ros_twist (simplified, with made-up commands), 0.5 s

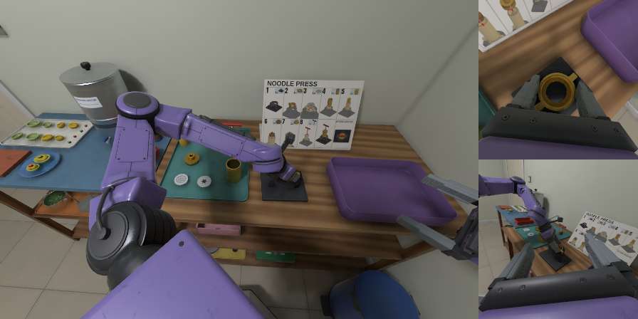R 481 -80 293, 6 100 -7, 94 -3 35, 94. L 527 209 94, 63 -8 -78, -14 -99 0, 68. Base. Camera 108 55 612, 49 46 -74, 69 -73 0

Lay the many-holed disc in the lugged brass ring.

right_twist: {linear: {x: 0.000, y: 0.000, z: 0.000}, angular: {x: 0.00, y: 0.00, z: 0.00}}
right_gripper: {position: 0.094}
left_twist: {linear: {x: -0.001, y: 0.002, z: 0.019}, angular: {x: 0.00, y: 0.00, z: 0.00}}
left_gripper: {position: 0.084}
cmd_vel: {linear: {x: 0.000, y: 0.000}, angular: {z: 0.000}}
